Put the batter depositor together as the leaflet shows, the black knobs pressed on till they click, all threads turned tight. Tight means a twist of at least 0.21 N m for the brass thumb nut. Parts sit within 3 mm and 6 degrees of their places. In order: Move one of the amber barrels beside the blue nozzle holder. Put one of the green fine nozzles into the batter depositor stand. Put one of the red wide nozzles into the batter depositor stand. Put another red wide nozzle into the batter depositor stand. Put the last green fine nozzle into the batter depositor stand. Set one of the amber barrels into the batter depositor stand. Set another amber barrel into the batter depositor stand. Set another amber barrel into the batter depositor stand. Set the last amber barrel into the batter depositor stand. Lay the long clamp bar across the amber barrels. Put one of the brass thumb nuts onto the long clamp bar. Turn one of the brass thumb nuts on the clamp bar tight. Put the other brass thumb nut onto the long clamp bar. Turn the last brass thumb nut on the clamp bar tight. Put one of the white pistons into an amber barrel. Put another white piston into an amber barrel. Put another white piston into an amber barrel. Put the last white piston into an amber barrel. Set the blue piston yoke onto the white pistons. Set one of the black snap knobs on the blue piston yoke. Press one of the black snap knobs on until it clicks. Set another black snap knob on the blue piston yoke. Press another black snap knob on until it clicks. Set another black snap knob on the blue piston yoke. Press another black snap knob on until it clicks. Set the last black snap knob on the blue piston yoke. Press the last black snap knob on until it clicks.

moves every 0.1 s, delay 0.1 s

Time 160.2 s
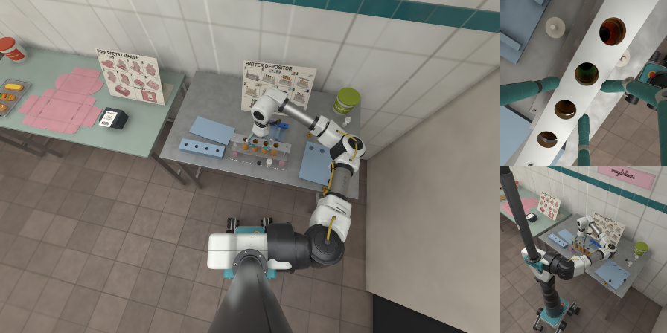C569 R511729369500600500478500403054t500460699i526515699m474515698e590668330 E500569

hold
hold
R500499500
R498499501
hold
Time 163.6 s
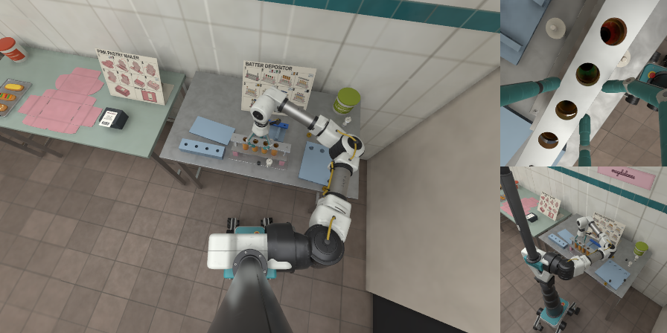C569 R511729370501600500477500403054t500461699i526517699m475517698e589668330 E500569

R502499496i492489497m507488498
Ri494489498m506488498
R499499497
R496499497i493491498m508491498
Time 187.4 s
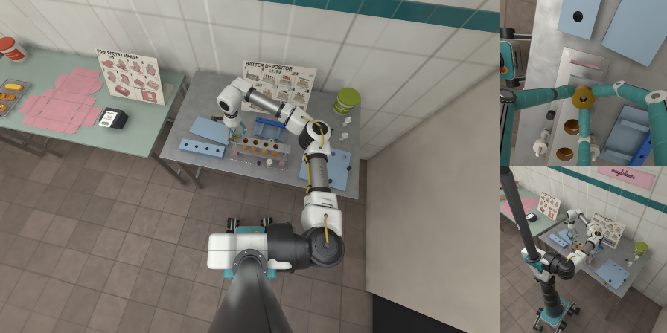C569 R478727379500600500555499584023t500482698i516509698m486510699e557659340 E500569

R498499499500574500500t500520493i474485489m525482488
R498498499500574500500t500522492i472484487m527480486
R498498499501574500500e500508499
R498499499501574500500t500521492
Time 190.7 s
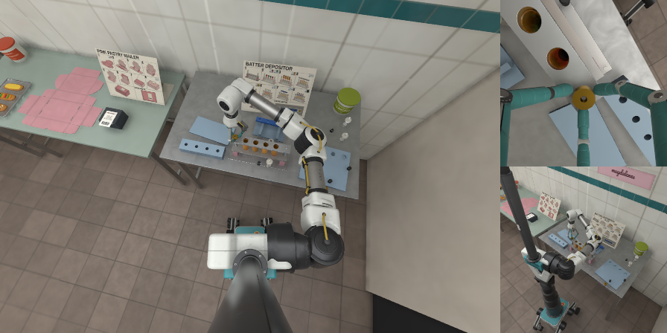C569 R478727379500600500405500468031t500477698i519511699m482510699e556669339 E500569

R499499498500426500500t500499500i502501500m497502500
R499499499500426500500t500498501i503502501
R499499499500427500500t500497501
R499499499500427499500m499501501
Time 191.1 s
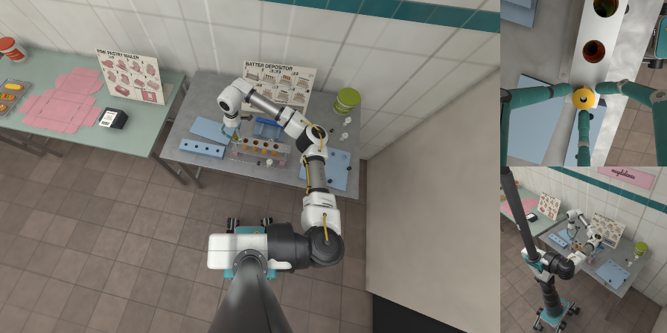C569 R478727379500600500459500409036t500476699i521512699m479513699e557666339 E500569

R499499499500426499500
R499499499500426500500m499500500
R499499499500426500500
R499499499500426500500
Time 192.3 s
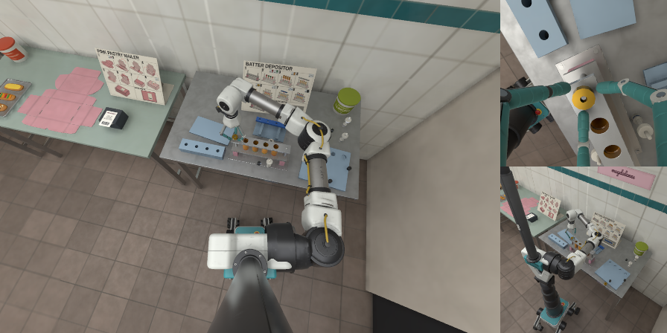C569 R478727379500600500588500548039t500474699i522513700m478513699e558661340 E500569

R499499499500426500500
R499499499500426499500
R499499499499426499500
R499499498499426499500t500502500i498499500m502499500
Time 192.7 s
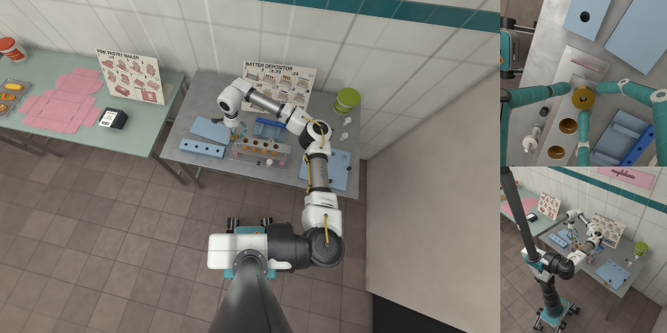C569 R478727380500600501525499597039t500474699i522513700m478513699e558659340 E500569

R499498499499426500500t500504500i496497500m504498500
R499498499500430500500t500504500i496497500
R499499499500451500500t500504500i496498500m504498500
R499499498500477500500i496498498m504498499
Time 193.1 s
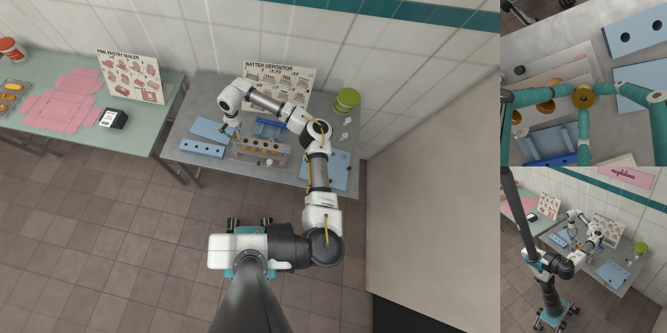C569 R478727380500600500447500585030t500479699i518510700m481511699e558658340 E500569

R499500498500513500500t500513496i482490493m517490494
R499499499500543500500t500522491i472483487m527484488
R499499499500562500500t500520492i474485489m524486489
R499499499500570500500t500517494i475488490m522485490e498507500
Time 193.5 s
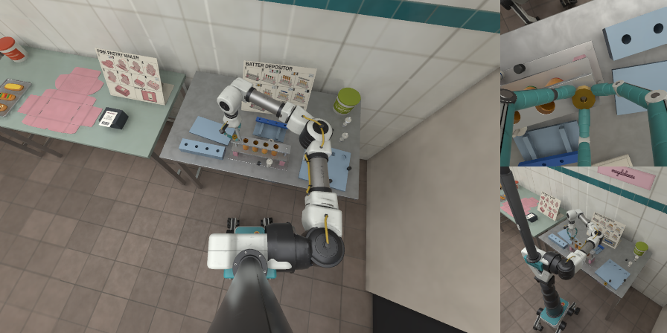C569 R478727379500600500460500592023t500483698i516507698m486510698e558658340 E500569

R499498499501572500500i474489489
R499498499501573500500t500518494i473488489m522483490
R499499499501574500500
R499499499500574500500
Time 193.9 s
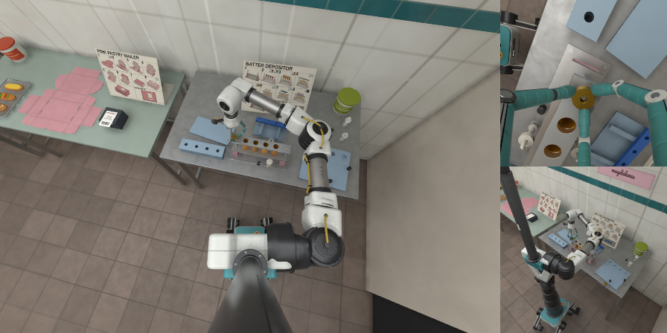C569 R478727379500600500538500592023t500482698i516508698m485510698e558659340 E500569

R499499499500574500500
R499499499500574500500t500519493i471488488m525483488
R499499499500574500500t500518494i473489490m523484490
R499498499501573500500t500519493i471488488m525482488
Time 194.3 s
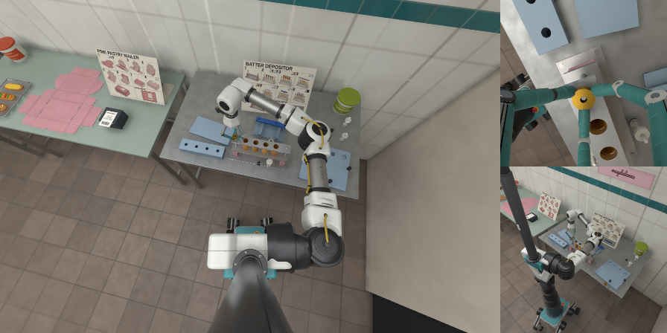C569 R478727379500600500594500534022t500483698i516508698m485510698e558660340 E500569

R499498498501573500500t500517494i473489489m523483489
R499499498501573500500t500519493i472488488m525482488
R499499498500574500500t500517494i474489489m523484489e499509499
R499499498500574500500t500519493i471488488m525483488
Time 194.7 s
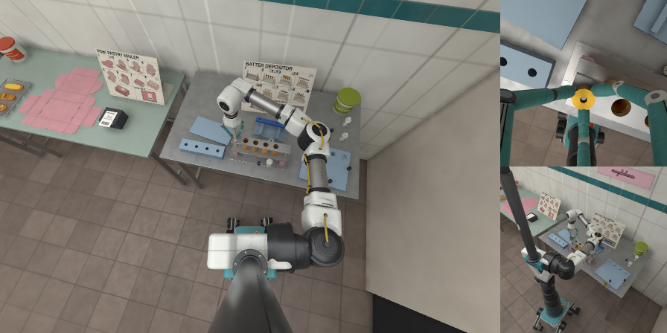C569 R478727379500600500589500454023t500482698i515508698m485509698e558662340 E500569

R499499498500574500500t500518494i473489489m524483489
R499498498501573500500t500521492i469487486m528481486
R499499498501573500500t500525491i465485484m532479484
R499499499501573500500t500527489i462483482m535477481
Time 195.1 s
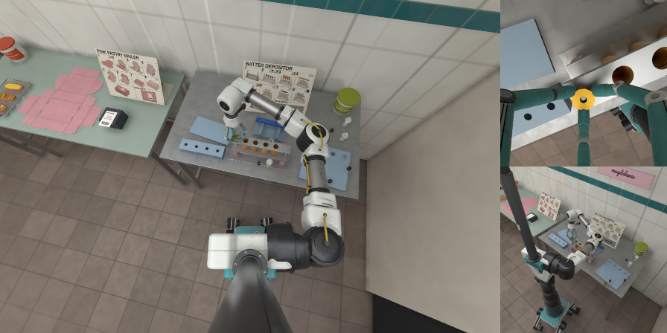C569 R478727379500600500527500404022t500482698i515508698m485509698e557664339 E500569

R499499499500574500500t500524491i466485485m531479484
R498499499500574500500t500526490i463483483m535477482
R498499499500574500500t500519493i471489488m526482487
R498498499501574500500t500520493i470488488m527482487
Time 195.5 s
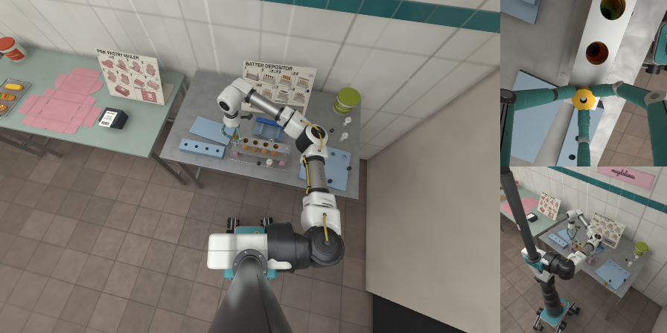C569 R478727379500600500447500415022t500483698i515508698m485509698e557666339 E500569

R498498499501574500500t500523492i467486486m530480485
R499499499501573500500t500526489i463484482m535477481e498511498
R499499499500573500500t500526490m534477482
R499499499500570500500i463484483m534478482
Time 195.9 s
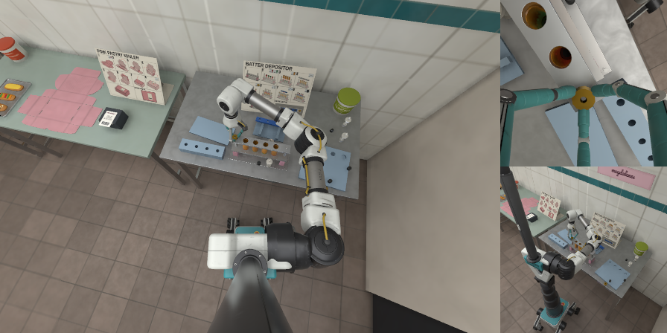C569 R478728379500600500402500481022t500483697i515508698m485509698e556668339 E500569

R499498500500551500500t500522492i467486486m531480485
R499499500500529500500t500518494i472489489m526482488
Rt500517495i474490490m524483489
Rt500518494i472489489m526482488
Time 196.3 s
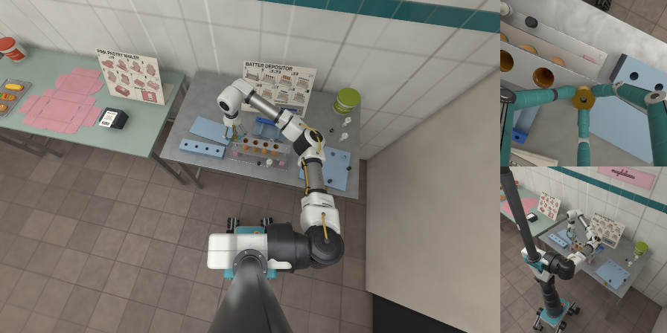C569 R478728379500600500406500534022t500482698i515508698m485509698e556671339 E500569

Rt500522492i468487486m529481485
Rt500524491i466486485m532479484
Rt500512496i482493494m517489493
R499499500501500499500t500499500i500500501m500500501
R499499500501488499500t500499500i501500500m499500500
R499499500501466499500t500499500i501501500m498501500
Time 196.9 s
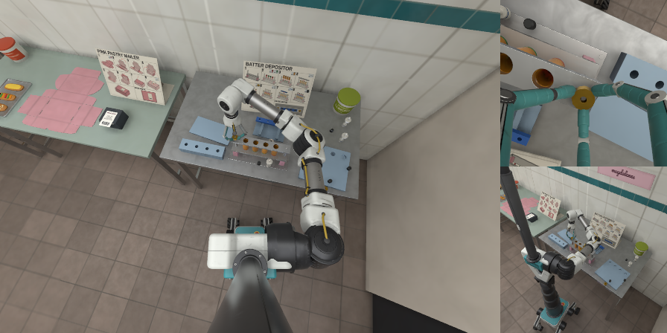C569 R478728380500600500407500536024t500481698i516509699m484509698e556671339 E500569

R499499500500446500500t500499500i501501499
R499499499500433500500t500498500i501501500m498502500
R499499499499428500500t500497500i502501500m498501500
R499499498500427499500t500499500i502500500
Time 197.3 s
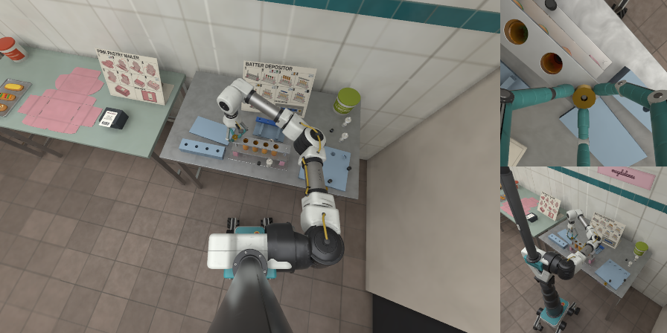C569 R478728380500600501401500489029t500479698i518511699m482510698e556669339 E500569

R499499499500426499500
R499499498500426500500t500499500i502501500m498501500
R499499499500426500500t500498501m498502501
R499498499500426500500t500497501i502502501m498502501
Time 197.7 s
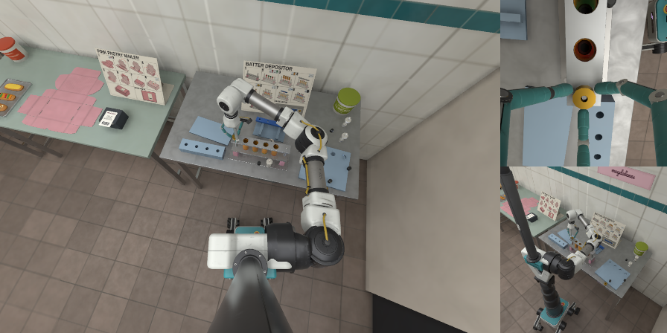C569 R478728380500600501441501419033t500477698i520511699m480511699e557666339 E500569

R499499499500426499500m498501501
R499499499500426499500
R499499499500427499500
R499499499500427500500
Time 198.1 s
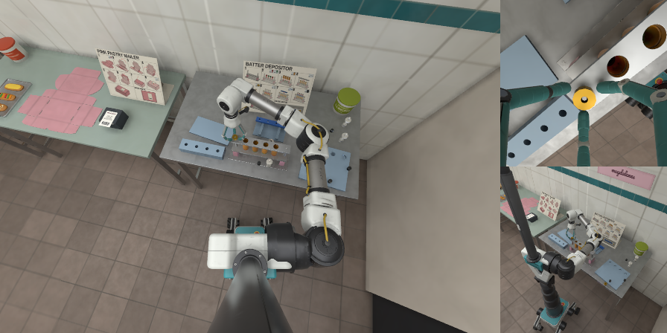C569 R478728380500600500520500402039t500475699i522513700m478513700e557664340 E500569

R499499499500426500500
R499499498499426500500e501499500
R499499498500426499500
R499499499500426499500
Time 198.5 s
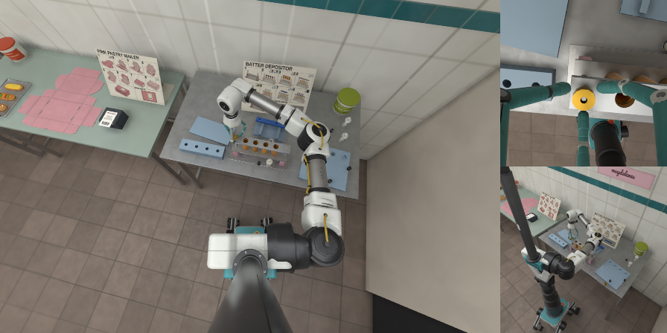C569 R478728380500600500586500448039t500475699i522513700m478513700e557662340 E500569

R499499499500426500500
R499499499500426500500
R499499499499426500500
R499499499500426499500
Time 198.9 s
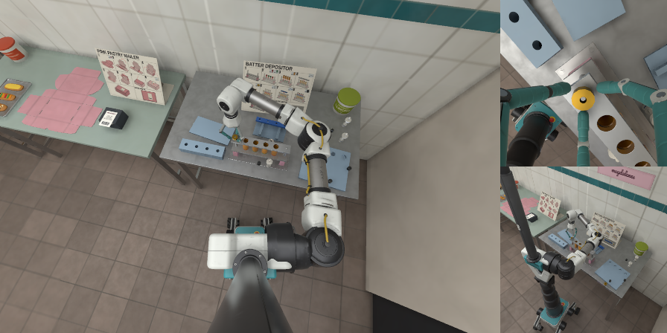C569 R478728380500600501596500528039t500475699i522513700m478513700e558661340 E500569

R498499499500427499500
R498499499500427500500
R499499498499426500500
R500499499499426500500
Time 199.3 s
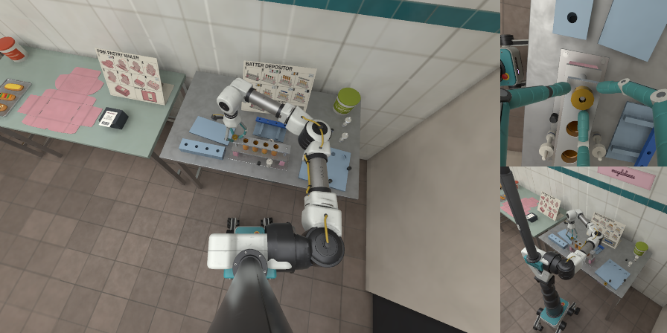C569 R478728380500600501545499590039t500475699i522513700m478513700e558659340 E500569

R499499499500426499500t500504501i495497500m505498500
R499498499500426499500
R499498498500439499500t500505500i495497500m505497500
R499499498500462500500t500505498i494496498m506496498
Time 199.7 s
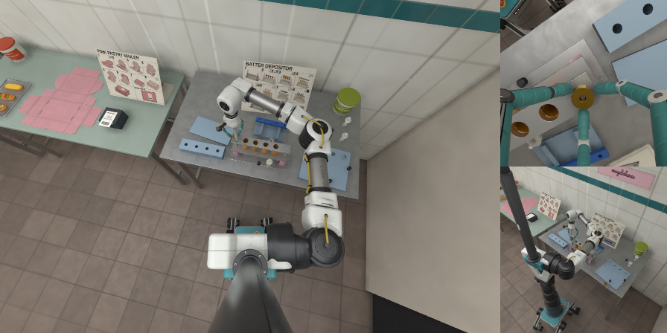C569 R478728380500600501464500593031t500478700i519511700m481511700e558658340 E500569

R499500499500496500500t500513495i485491494m515491494
R499499499500529500500t500519494i477487491m523488491
R499499499500554500500t500519494i476486490m524487491
R498499499500567500500t500522492i471484487m526485488
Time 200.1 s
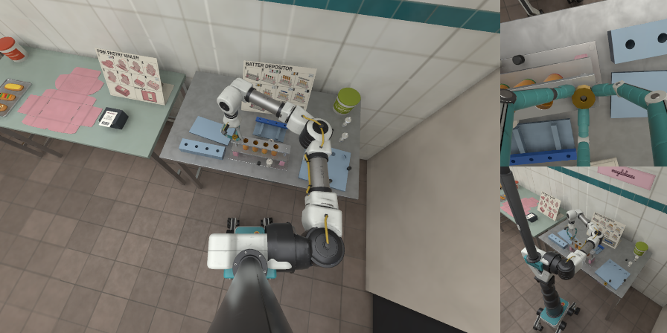C569 R478728380501600500446500584023t500481698i516509699m485508698e558657340 E500569

R498499499501572501500t500520493i472485488m525486489e499507500
R498499499501573500500t500519494i475486489m524488490
R498499499501573500500i476486490
R498499500500573500500t500518494i477486490m523489491
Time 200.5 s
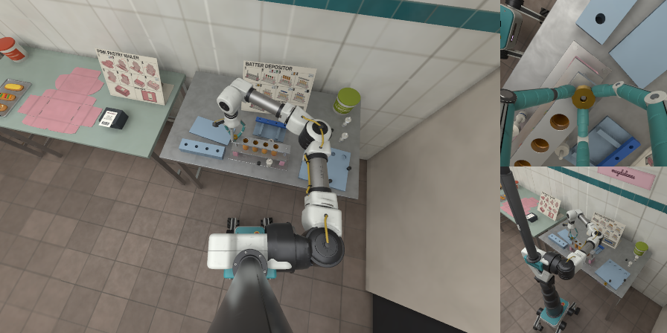C569 R478728380500600500519500598023t500482698i515509699m485508698e557659340 E500569

R498499500501574501500t500517494
R498499500501574501500m522489491
R498499500501574500500t500517495m523490491
R498499500501574500500
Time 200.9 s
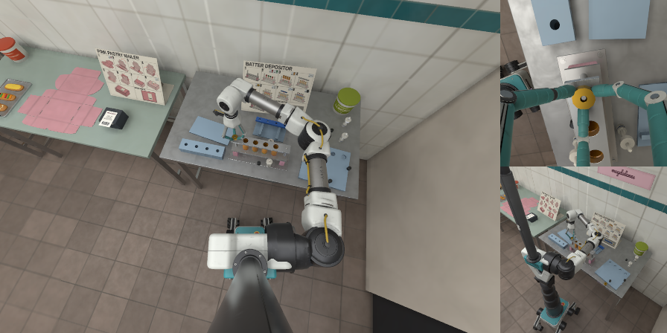C569 R478728380500600500585500552023t500482698i515509699m485508699e557660340 E500569

R498499500501573500500m524489491
R499499500501573500500
R499499500500573500500t500515495i478486491m522489491
R499499500500574500500i479487491m521489491e499509499
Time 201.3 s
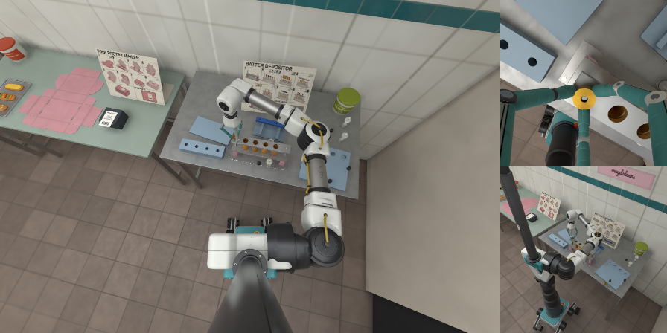C569 R478728379501600500596500473023t500483698i516509699m485509699e557661340 E500569

R499499500501574500500t500514496m520490492
R500499500501574500500t500513496i480488492
R500499500501574500500i479488492
R500499500501574500500
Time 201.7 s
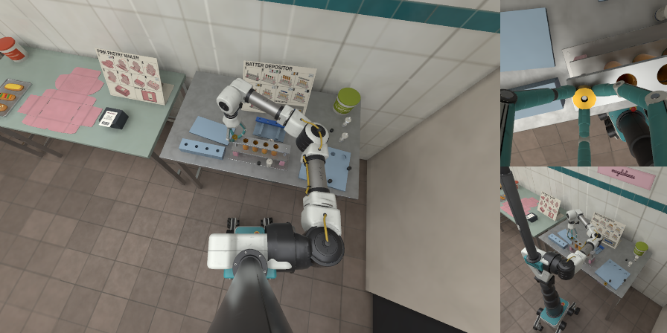C569 R478728380500600500546500411023t500482698i516509699m486509699e557664340 E500569

R500499499501574500500
R500499499501573500500
R500499499500573500500
R499499499500573500500
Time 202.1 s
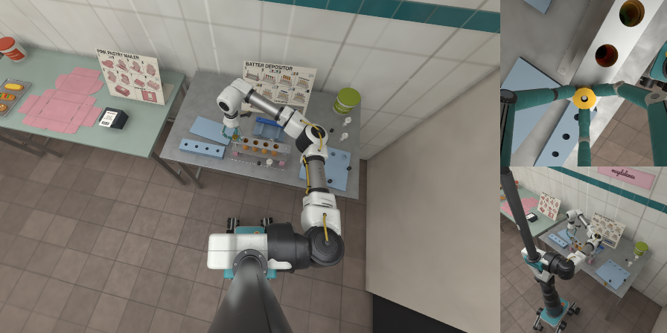C569 R478728380500600501466501406023t500482698i516509699m486509699e557666339 E500569

R499499499500574500500
R499499499501574500500
R499499498501574500500
R499499498501573500500e498512498
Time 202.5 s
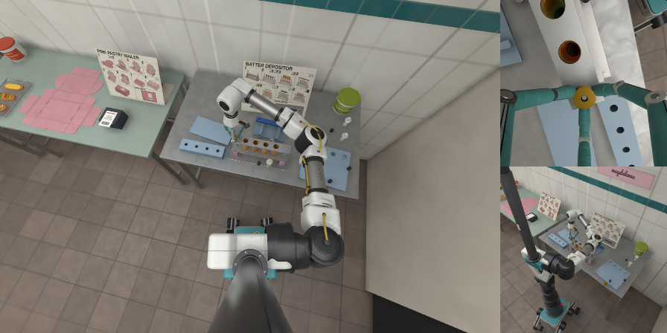C569 R478728380501600500408501462023t500482698i516509699m486509698e556668339 E500569

R499499498500561500500
R499499499500539500500i477489491
R498499499500519500500
hold
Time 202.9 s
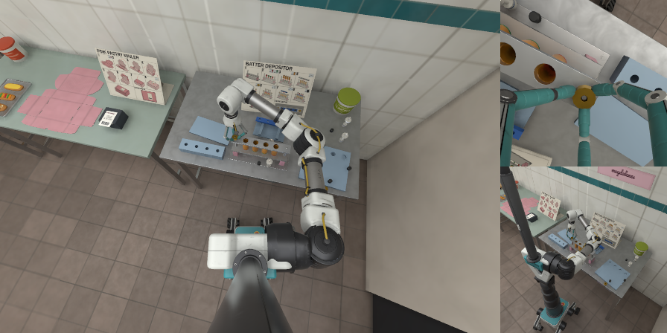C569 R478728380501600500405500530023t500482698i516509699m486509698e556671339 E500569

hold
hold
R498499498t500510497i483491494m515493495
R498499498500497501500t500504499i494497498m505498498
R498499498500480501500t500499500i501500500m499500500
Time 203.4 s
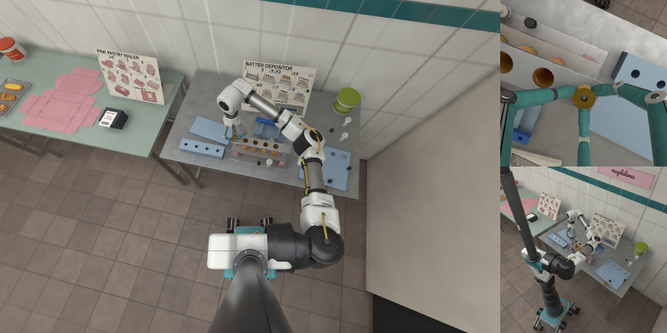C569 R478728380500600500407500536023t500482698i516509699m486509699e555671339 E500569

R498499498500459500500t500499500i501501500m499501500
R498499498500442500500t500499500i502501500m500502500
R498499499500435500500t500498500i502501500m500502500
R499499499500433500500t500496500i505502500m496503500
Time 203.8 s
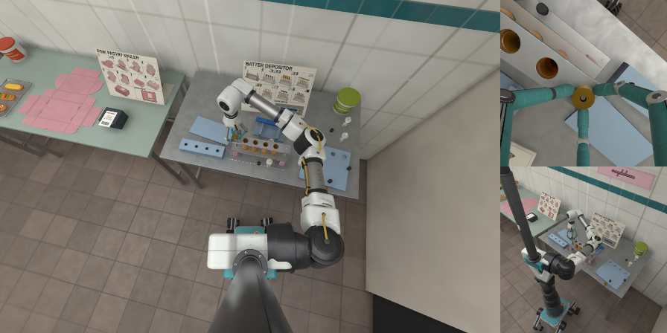C569 R478728379500600500400500501028t500479699i517510699m483510699e556670339 E500569

R500499500501432500500t500495500i504502500m495502500
R499499499501431500500
R499499499501431500500i501501500
R499499498500431499500m499501500
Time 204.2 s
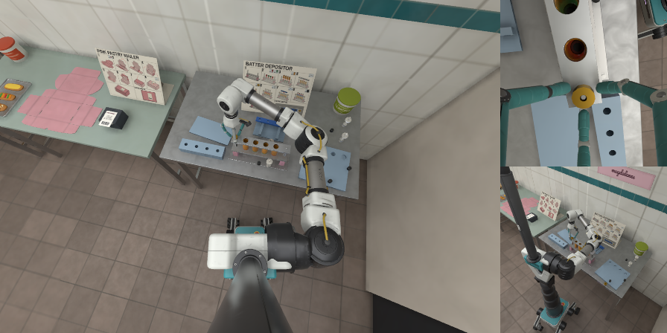C569 R478728379499600500427500432038t500474699i522512699m479512699e557667339 E500569

R499499499500432499500
R499499499500432499500
R499499499500432500500
R499499499500431500500
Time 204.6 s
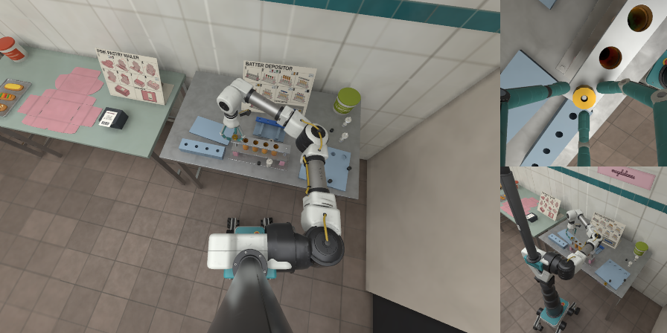C569 R478728379500600500495500400040t500473699i522513699m478513699e557665340 E500569

R500499499500431500500
R499499499500431500500
R499498499500431500500
R499499499501431500500
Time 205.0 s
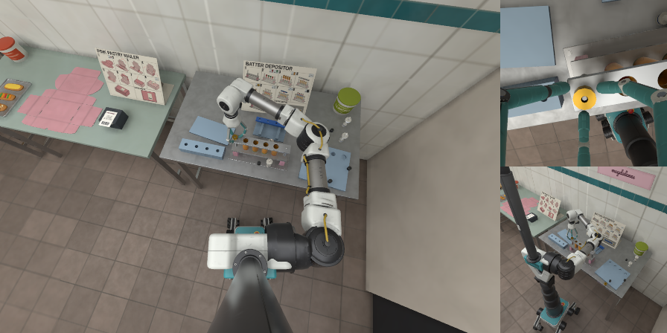C569 R478728379500600500566500425040t500473699i522513699m478513699e557663340 E500569

R499499499501432500500
R499499498500432500500
R499499498500432500500
R499499499500431500500
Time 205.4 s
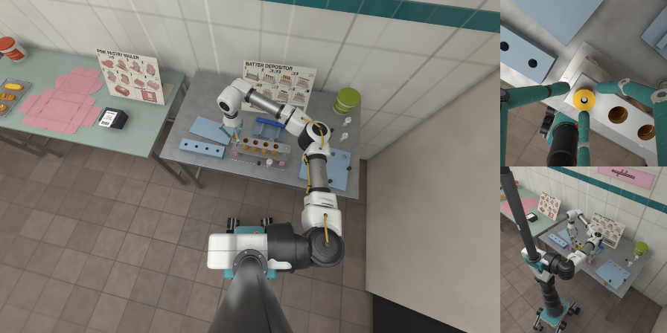C569 R478728379500600501600500492040t500473699i522513699m478513699e558661340 E500569

R499499499500431500500
R499499499500431500500
R499499499500431500500t500501500i498499500m501499500
R499499499500431500500t500507500i493496500m506496500
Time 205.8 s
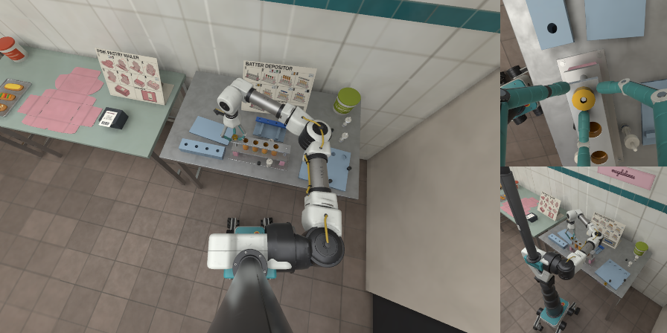C569 R478728379500600500577500564040t500473699i522513699m478513699e558660340 E500569

R499499499500435500500t500502500i499500500m500499500
R499499499501454500500t500508498i489494497m510494497
R499499499501476500500t500519494i475485490m525486491
Rt500530488i462478481m538478481
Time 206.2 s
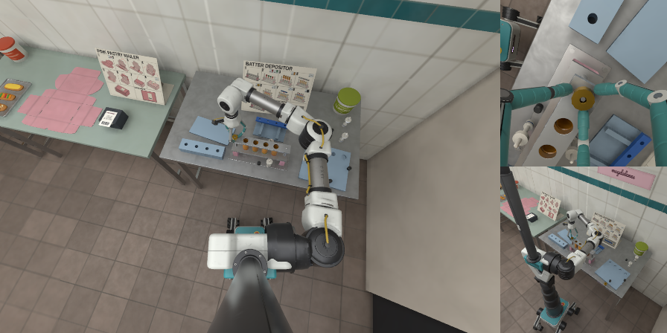C569 R478728379499600500517500599029t500479698i517510699m481510698e558659340 E500569

Rt500527490i466479483m536480483
Rt500520493i475484488m527484488
Rt500519494
Ri475483488
hold
R499498498500510500500
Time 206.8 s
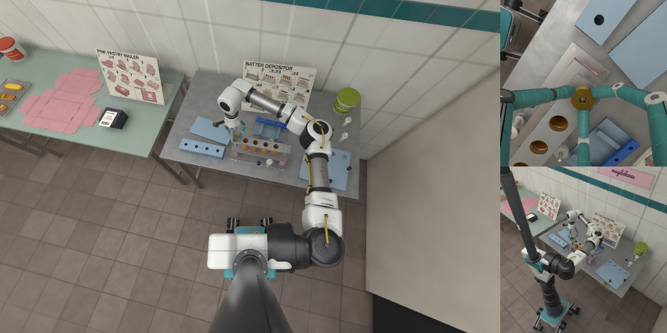C569 R478728379499600501509499600022t500482697i513509698m484509698e558658340 E500569

R499498498500527500500e498506500
R499498498500543500500
R498498498499553500500
R498499498499557500500
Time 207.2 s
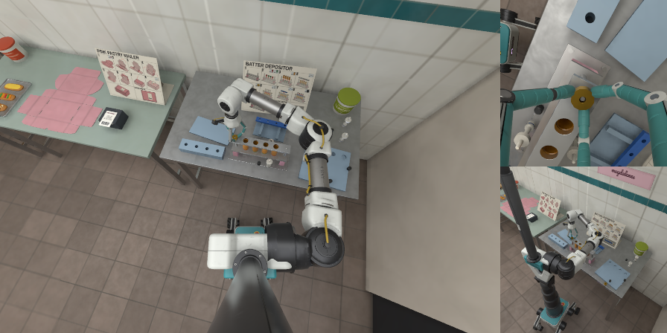C569 R478728379499600501532500595022t500482697i514509698m484509698e558660340 E500569

R498499498500558500500t500521493i473482487m528482487
R498498498500554500500t500524491i469480484m532479484
R498498498500548500500t500528489i465478481m536477481
R498498498500543500500t500529488i464477480m537476480
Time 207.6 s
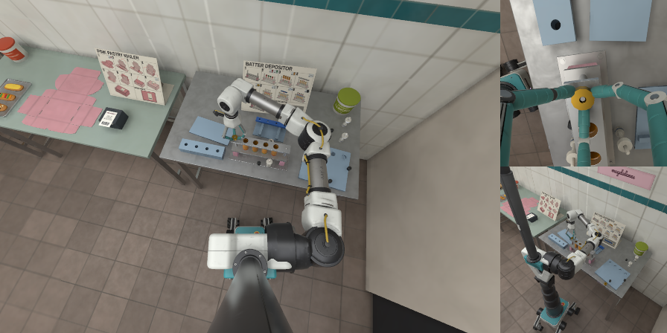C569 R478728379500600500582500557022t500482697i514509698m485510698e558661340 E500569

R498498498500539500500
R498498498500538500500i464476480
R497498498500537500500
R497498498500537500500
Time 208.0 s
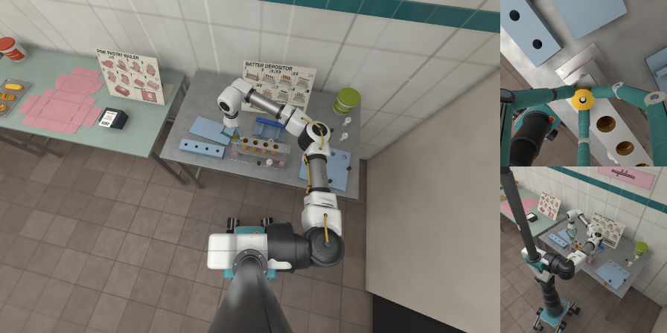C569 R478728379500600500599500514022t500482697i513509698m485510698e557662340 E500569

R497498498500537500500
R497498498500537500500
R497498498500537500500
R497498498500537501500
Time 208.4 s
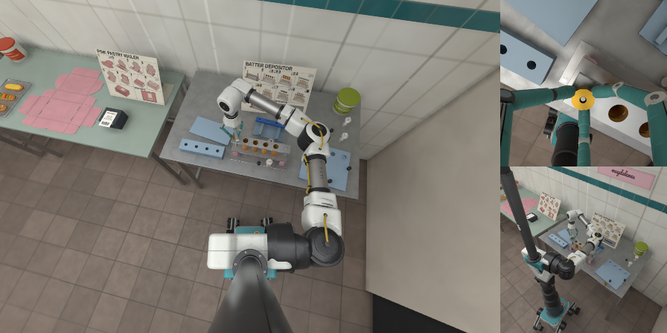C569 R478728379500600500596500473022t500482697i513509698m485510698e557662340 E500569

R497498499501537501500
R497498499501538501500
R497498499500538500500t500528489m536474480
R497498499500537500500
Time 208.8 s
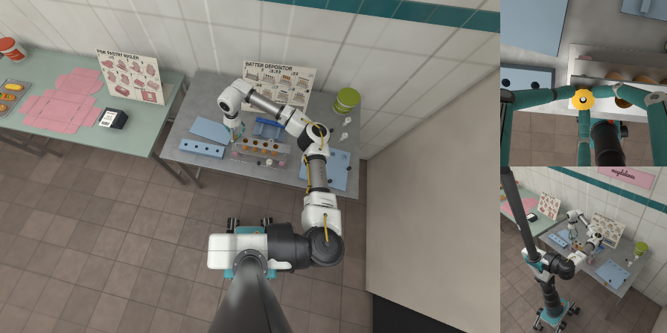C569 R478728379500600500577500436022t500483697i514509698m485510698e557663340 E500569

R497498499500537500500
R497498499500537500500
R497498499500537500500
R497498499500537501500
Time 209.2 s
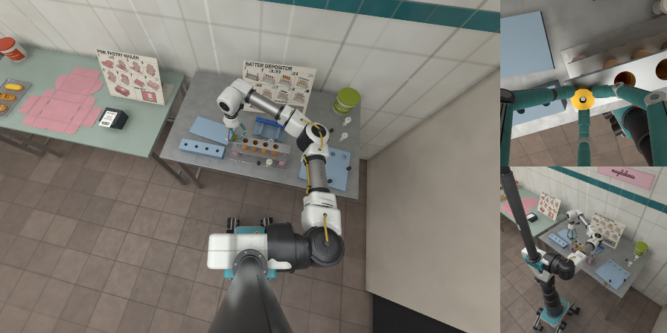C569 R478728379500600500544500410022t500482697i514509698m485509698e556664340 E500569

R497498499501537501500
R497498500501538500500
R497498500501538500500
R498498500500537500500
